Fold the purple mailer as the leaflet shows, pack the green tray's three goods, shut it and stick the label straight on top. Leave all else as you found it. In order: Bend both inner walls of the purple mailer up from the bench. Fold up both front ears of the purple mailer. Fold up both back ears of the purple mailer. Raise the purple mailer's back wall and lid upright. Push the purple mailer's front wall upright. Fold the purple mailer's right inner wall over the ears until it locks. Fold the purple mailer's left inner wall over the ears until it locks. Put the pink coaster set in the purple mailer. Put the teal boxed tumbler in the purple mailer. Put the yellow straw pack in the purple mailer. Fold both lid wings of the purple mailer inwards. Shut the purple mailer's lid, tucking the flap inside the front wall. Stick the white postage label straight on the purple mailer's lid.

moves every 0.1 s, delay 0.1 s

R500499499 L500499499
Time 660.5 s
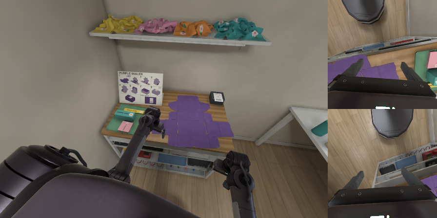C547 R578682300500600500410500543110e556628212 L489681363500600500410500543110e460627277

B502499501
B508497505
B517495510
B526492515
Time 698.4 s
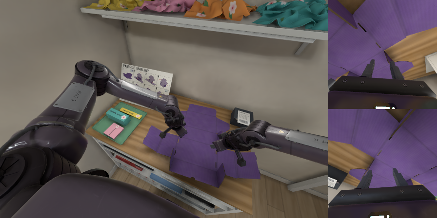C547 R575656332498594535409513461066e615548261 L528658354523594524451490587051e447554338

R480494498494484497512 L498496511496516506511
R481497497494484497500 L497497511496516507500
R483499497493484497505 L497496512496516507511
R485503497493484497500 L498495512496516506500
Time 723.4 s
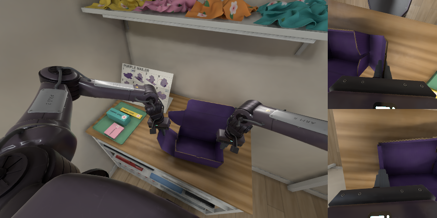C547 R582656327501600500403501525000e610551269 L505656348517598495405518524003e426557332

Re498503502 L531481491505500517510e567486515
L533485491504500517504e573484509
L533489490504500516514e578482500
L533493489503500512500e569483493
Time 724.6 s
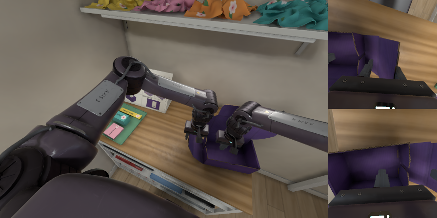C547 R581658326501600499403501525000e609552268 L543655337499600500403499525052e477551334

L488529502501500500460e496523500
L479527505501500502460e492525501
L477524505501500504460e493525499
L476521505501500505500
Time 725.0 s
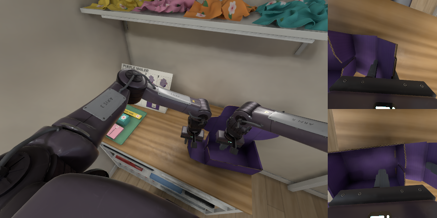C547 R581658326500600499403501525000e609552268 L537669339496600501403496525013e475564334

L479517504502500505500
L482513504502500504500
L484509503
L485507503500500502500
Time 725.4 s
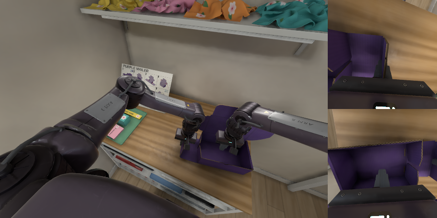C547 R581659327500600500403501525000e608552269 L529675341491600502404491525003e472567334

L486507502
L491507501e496510499
L496507500e499512498
L499508499e504510497
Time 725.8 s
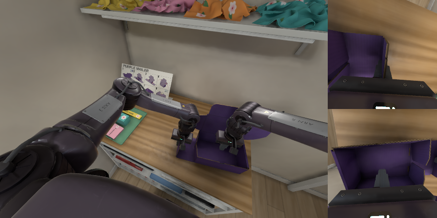C547 R581658327501600500403501525000e609552268 L526677341490600502404490525003e470569335

L499508499
L500511499
L500513499
L499513499
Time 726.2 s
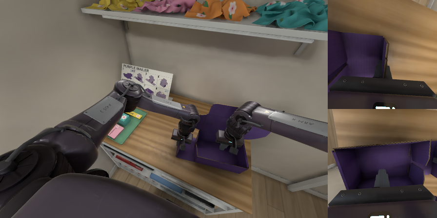C547 R581658327501600500403501525000e609552270 L526679343489599503404489525003e471571335

hold
hold
hold
hold
L499504499
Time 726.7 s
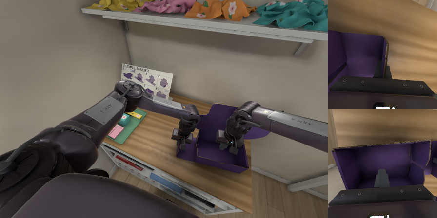C547 R582658328501600500403501525000e609552270 L526679343489599503404489525003e472571335

L499497499
L498495499
R499498498
L497497498
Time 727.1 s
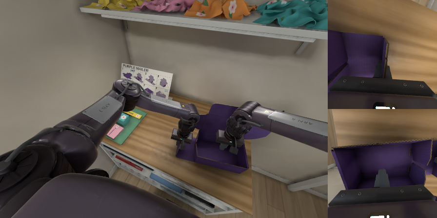C548 R581658327500600499403501525000e609552268 L525677342490599502404489525003e469570334

L496499498
L497503499
L498507499
L499508499
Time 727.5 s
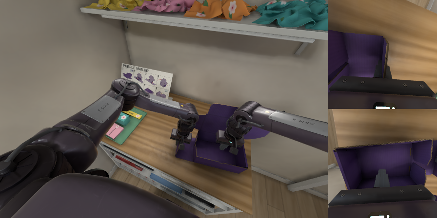C547 R581658327501600500403501525000e609552268 L525678342490599502404490525003e469571335

L499510499
L499513499
L499516499500500500500
hold
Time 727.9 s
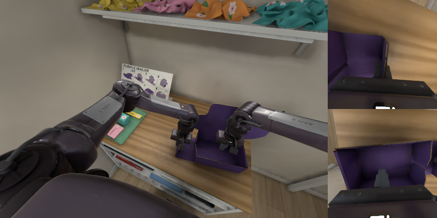C547 R581658327501600500403501525000e609552270 L525679343489599503404489525003e470572335

L498516499
hold
hold
hold
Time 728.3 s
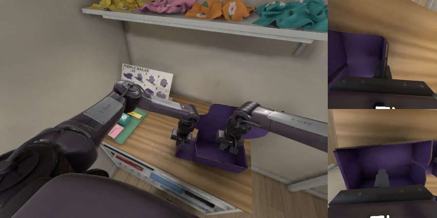C547 R582658328501600500403501525000e609552270 L525679343489599503404489525003e471572335

R500491501 L499508499
R499483501500501500540 L498502500
R495483501500502500500 L487499503e490495503
R491487499500503500500 L474499507500501500500
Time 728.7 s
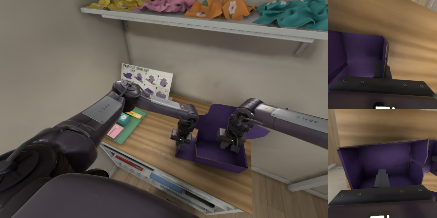C547 R580653327500600500404500527000e609549268 L523678343490599503404489525003e467570335

R492491499500502500500 L466499508
L464499509500501500500
L464499511500501500500
L465500511500501500500
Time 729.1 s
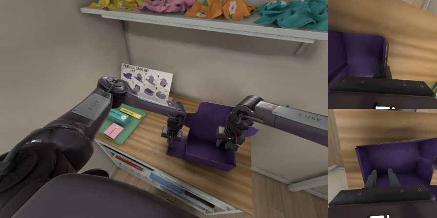C547 R579651327500600500404501528040e609549268 L508678347490599503404490527003e454568336

L466500510500501501500e477493500
L468499509500501501500e481491500
L480499505e488498499
Le499500500
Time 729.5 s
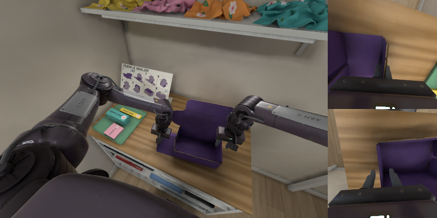C547 R579651327500600499404500528040e609549268 L496678351490599503405489528003e445565336

hold
L501500499
R500502498500500500497
R500514498 L500500499
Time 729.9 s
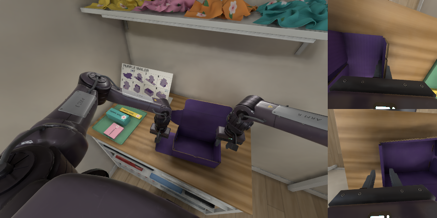C547 R579651327500600499404501528040e609549268 L496678351490599503405489528003e444565336

R500526498 L500500499500500500510
R501531498501500500496e494515506 L500500499500500500506
R501531498501500501494 L500500499500500500512
R500530498
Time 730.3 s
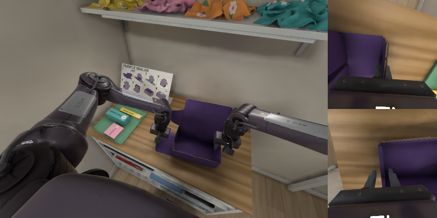C547 R579665326500600500404500528031e608555270 L496678351490599503405489528003e444565336

R500530498500500500493 L500498499
R500525499 L501494499
R500518498501500500493 L502489499
R501514498 L502487498
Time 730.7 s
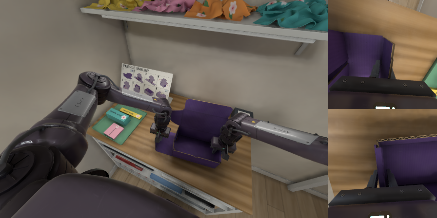C547 R579676326500600500404500528017e605563271 L496676351490599503405489528015e444564336

R501512498 L502488498
R500506499 L501493499
hold
hold
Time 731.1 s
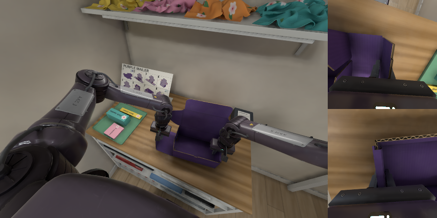C547 R580678327500600501404499528017e605564272 L497673351490599503405489528015e444563337

L501500500500500500486
hold
hold
hold
hold
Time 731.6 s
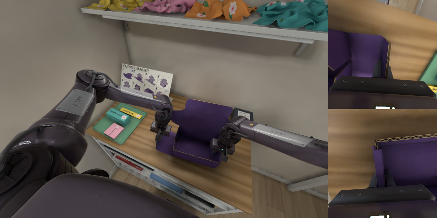C547 R580678327500600501404499528017e605564272 L497673351490599503405490528003e444563337

hold
R500504498499500500483
hold
hold
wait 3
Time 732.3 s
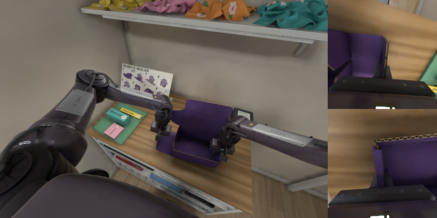C547 R580678327500600500404500528009e605565272 L497673351490599503405490528003e444563337

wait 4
L499499500
hold
hold
L499500500500500501500
hold
L499498499
L503491498500500502500
L508482498500500503500
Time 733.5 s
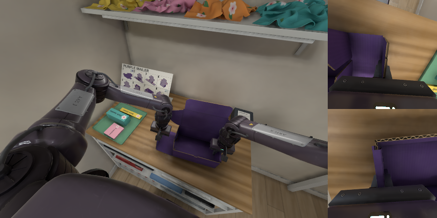C547 R580678327500600500404500529009e605564272 L497673352490599503405490528003e443563337

L514477496501500503500
L518475494501500503500
L523475493500500503500
L527477492500500503500e527489501
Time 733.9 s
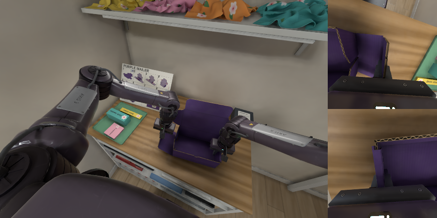C547 R580678327500600500404500529009e605565272 L502664350485599505405484528003e449559338

L529481490500500502500e534486501
Re498504501 L528485490500500502510e537482498
L522491492500500502500e530486497
L516496495500500501500e521492497
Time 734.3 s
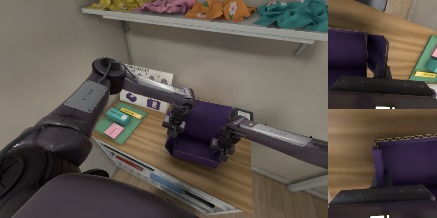C547 R580678327500600500404500529009e605565272 L512655347479598506406478528003e463553338

L511498496e515496497
L508499497500500500500e511495498
L506499498e510496498
L507497497500501500497
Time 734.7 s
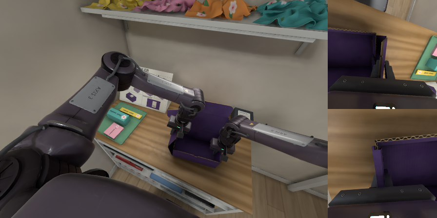C547 R580678327500600501404500529009e605564272 L517653346477597506407476527013e470549337

L511489496e511493497
L515482495500500499517e514484495
L521486493498499494500e506487497
L528494491496500488540e495499501
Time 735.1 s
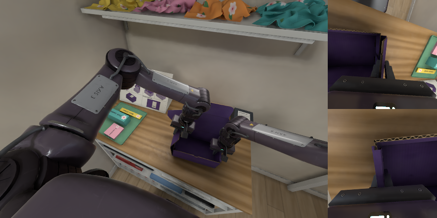C547 R580678327499600501404499529009e605564271 L522649344477597506407476528010e474545335

L530500491496500486540
L532504490497500487533
L529512491498500491500
L523520492498500495493
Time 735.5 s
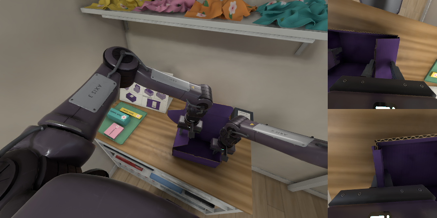C547 R580678327500600500404500529009e605564271 L536649340496600501404496528057e474548336

Re496503502 L515524494e510524498
L505527497500500499468e506525498
L493528501
L484526504501500501460
